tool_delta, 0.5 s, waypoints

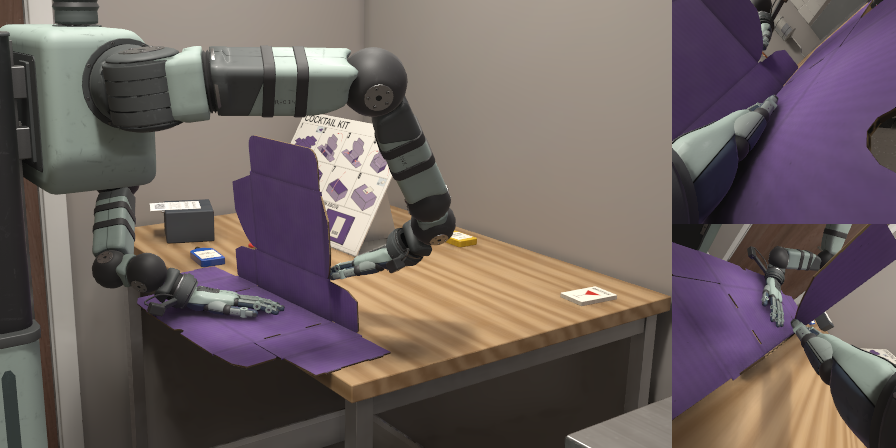R 52 497 1399, -12 99 11, -76 -16 63, 24, tips 46 88 62, 20 122 79, 4 127 88, -15 120 85. L -170 590 1461, 42 91 -8, -91 40 -13, 25, tips 47 -87 63, 22 -120 82, 3 -130 84, -15 -123 79. Base. Camera 1307, 0 25 97, 100 -1 0

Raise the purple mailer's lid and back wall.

R539511517512496480499t503500498i503498503m500502496r499502496 L501507506494501500484i500503503m500509509r500513513 B500500500
